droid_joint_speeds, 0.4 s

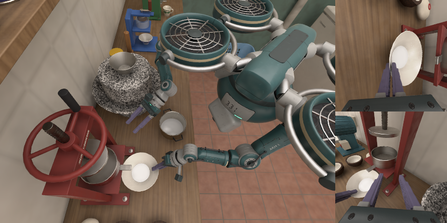R joints 53 74 -67 132 -164 64 78, 435 -273 240, 86 -8 -50, -10 -100 0, 45. L joints 46 -6 -61 59 21 -53 -71, 462 -98 67, 53 -35 -77, 59 -51 63, 4. Torso joints 578. Camera 567 32 882, -40 -34 -85, -71 70 5

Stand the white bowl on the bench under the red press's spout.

[0.00, 0.00, 0.00, 0.00, 0.00, 0.00, 0.00, 0.43, 0.01, -0.11, -0.01, -0.30, -0.01, 0.20, -0.03, 1.00, 0.000]
